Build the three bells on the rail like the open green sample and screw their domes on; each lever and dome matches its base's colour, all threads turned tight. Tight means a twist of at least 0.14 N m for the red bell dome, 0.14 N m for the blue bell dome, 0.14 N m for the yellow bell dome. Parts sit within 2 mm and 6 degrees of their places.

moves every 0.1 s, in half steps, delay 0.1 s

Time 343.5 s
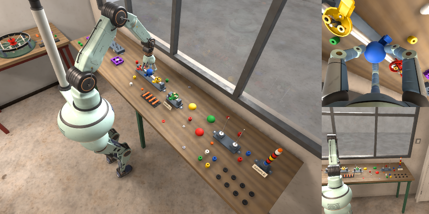C550 R480735538500600500429500570049t500467646i527516646m472517646e442608494

R500500498500614502500
R500500498500612502500
R500500498500610502500
R500500498500610502500
R500500498500612502500
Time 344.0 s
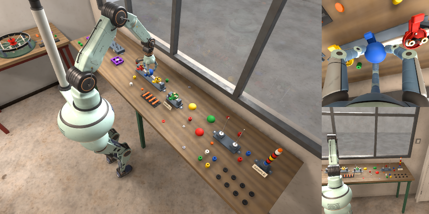C550 R480735538500600500525500597049t500467646i527516646m472517646e442608494

R500500498500614500500
R500500498500610500500
R500500498500610502500
R500500498500614502500
R500500498500614502500
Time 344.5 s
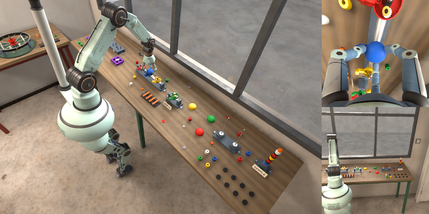C550 R481735538500600500599500517049t500467646i528516646m473517646e442608494

R498500498500610500500
R498500498500612500500i487494495
R498500500500612502500
R500500500500610502500
R500500500500612500500
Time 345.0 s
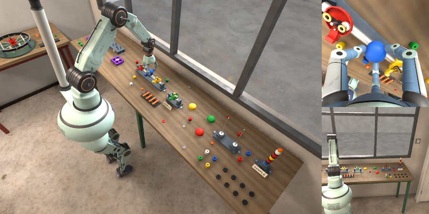C550 R480735538499600500564500424049t500467646i528516646m473517646e442608494

R500500500500612500500
R500500500500614500500
R500500500500612500500
R500500500500604500500i487496496
R500500500500566500500
